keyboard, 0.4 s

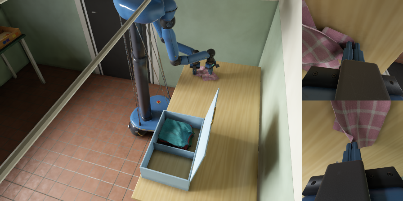R 461 1380 1730, 10 99 3, 74 -10 67, 2. L 331 1455 1836, 0 100 0, -97 0 24, 7. Base. Camera 1469, -5 70 71, 100 7 0

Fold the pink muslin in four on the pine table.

R> d6 r12 w4 q1 x1 L> a2 r11 w1 e3 l1
